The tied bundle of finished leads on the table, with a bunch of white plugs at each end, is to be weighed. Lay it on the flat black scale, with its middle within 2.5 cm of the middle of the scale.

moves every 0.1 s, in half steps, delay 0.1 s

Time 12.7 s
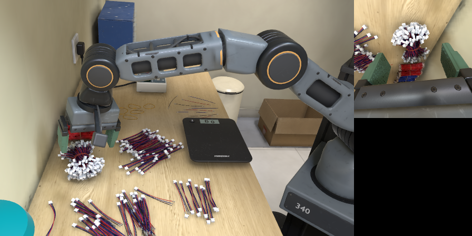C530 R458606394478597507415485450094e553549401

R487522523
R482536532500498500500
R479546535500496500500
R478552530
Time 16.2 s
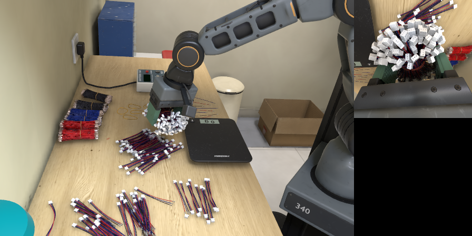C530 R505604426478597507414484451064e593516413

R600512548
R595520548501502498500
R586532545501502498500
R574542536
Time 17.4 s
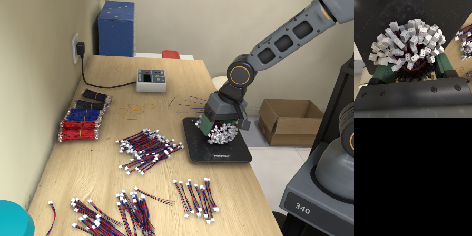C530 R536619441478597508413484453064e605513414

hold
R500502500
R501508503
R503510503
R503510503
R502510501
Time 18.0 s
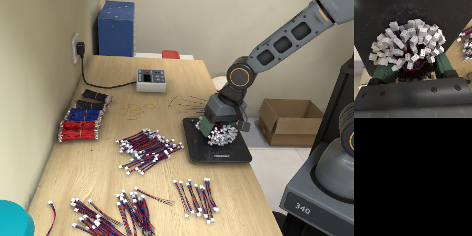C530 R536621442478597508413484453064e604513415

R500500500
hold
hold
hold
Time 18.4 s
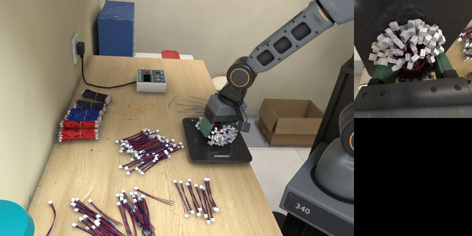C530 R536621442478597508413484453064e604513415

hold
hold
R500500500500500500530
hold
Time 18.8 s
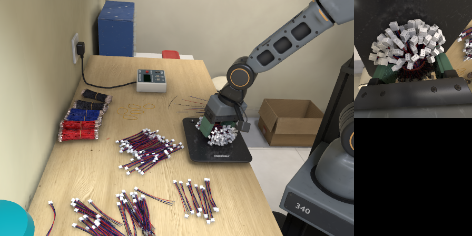C530 R536621442478597508413484453064e604513415

hold
hold
hold
hold
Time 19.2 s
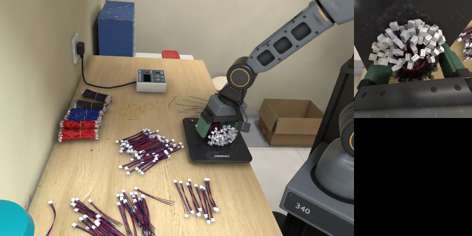C530 R536621442478597508413484453094e604513415

R500498500
R503482499
R504462500
R507440498
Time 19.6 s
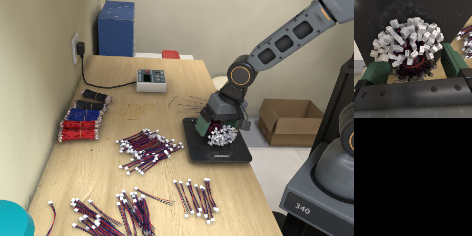C530 R537618442478597508413484453094e605513414

R505424498
R504412500
R502410501
R500422500
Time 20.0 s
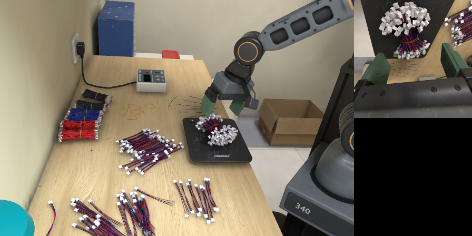C530 R538599441478597508413484453094e619511409

R500438500
R500466500
R500488500
hold
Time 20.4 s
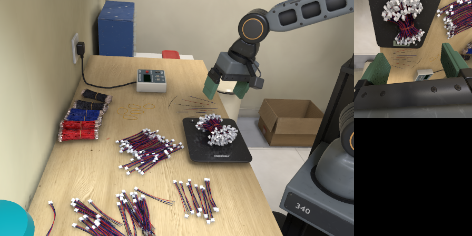C530 R538591441478597508413484453094e622511407

hold
hold
hold
hold
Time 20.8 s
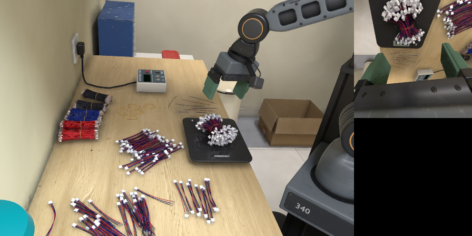C530 R538591441478597508413484453094e622511407

hold
hold
hold
hold
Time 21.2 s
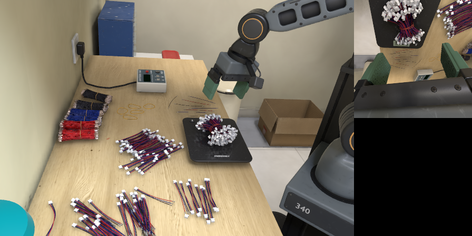C530 R538591441478597508413484453094e622511407

done
